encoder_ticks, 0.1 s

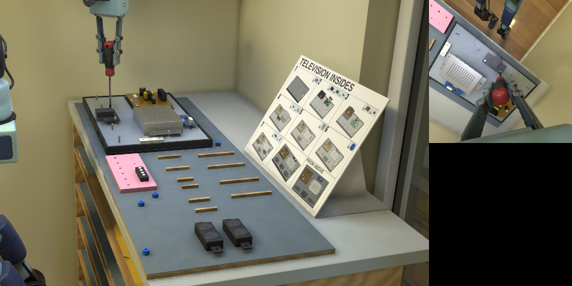R joints -95 44 -83 101 45 77 131, 383 300 210, 0 0 -100, -79 61 0, 30. Torso joints 396. Base. Camera 57 -1533 644, 32 88 -35, 95 -32 4
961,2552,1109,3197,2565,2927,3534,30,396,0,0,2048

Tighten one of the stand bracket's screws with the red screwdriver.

968,2520,1137,3193,2530,2910,3408,16,397,0,0,2048
